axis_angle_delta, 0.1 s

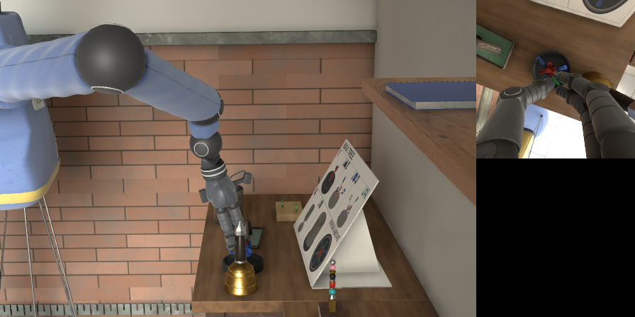R 645 -282 89, 25 11 -96, 16 -98 -7, 1, tips 0 -13 176, 15 11 178, -15 11 178. Base. Camera 496 -1908 721, 10 96 -25, 99 -10 -1

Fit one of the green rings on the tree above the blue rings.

position: 0.0 0.0 0.0; gripper: 1.4; thumb: 0.0 -0.6 0.0; index: 0.0 0.6 0.0; middle: 0.0 0.6 0.0
base: 0.0 0.0 0.0
